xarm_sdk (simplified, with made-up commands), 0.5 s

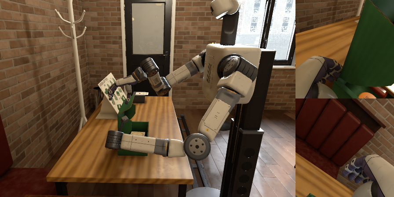R 584 84 1091, 27 0 -96, 96 0 27, 65, tips 15 7 124, 21 87 125, 4 87 125, -13 88 121, -27 88 109. L 566 132 866, -43 -58 -69, -84 54 6, 81, tips 15 1 124, 21 -95 125, 4 -95 125, -13 -96 122, -27 -93 108. Base. Camera 418 993 1413, 2 -94 -33, -100 -2 0
right.set_servo_cartesian([584.0, 83.9, 1091.5, 164.2, 0.1, 90.1])
right.set_gripper_position(578)
right.move_thumb(14.7, 6.8, 124.3)
right.move_index(21.3, 87.1, 125.3)
right.move_middle(4.1, 87.0, 125.2)
right.move_ring(-12.6, 87.5, 121.2)
right.move_little(-27.0, 88.2, 109.4)
left.set_servo_cartesian([565.5, 131.7, 866.0, 174.6, -46.0, -119.1])
left.set_gripper_position(720)
left.move_thumb(14.6, 1.5, 124.0)
left.move_index(21.1, -94.7, 125.0)
left.move_middle(4.0, -95.0, 125.2)
left.move_ring(-12.5, -95.7, 121.5)
left.move_little(-26.7, -93.1, 107.7)
base.move(0.0, 0.0, 0.0)

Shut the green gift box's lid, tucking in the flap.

right.set_servo_cartesian([590.1, 86.3, 1082.2, 168.0, 0.0, 90.2])
right.set_gripper_position(584)
right.move_thumb(14.8, 6.1, 124.3)
right.move_index(21.2, 87.6, 125.3)
right.move_middle(4.1, 87.5, 125.2)
right.move_ring(-12.5, 88.0, 121.2)
right.move_little(-27.1, 89.9, 109.3)
left.set_servo_cartesian([565.6, 131.8, 865.6, 174.6, -46.0, -119.1])
left.set_gripper_position(718)
left.move_thumb(14.7, 0.9, 124.0)
left.move_index(21.0, -94.8, 125.0)
left.move_middle(4.1, -95.2, 125.2)
left.move_ring(-12.5, -95.8, 121.5)
left.move_little(-27.6, -95.9, 106.3)
base.move(0.0, 0.1, 0.0)
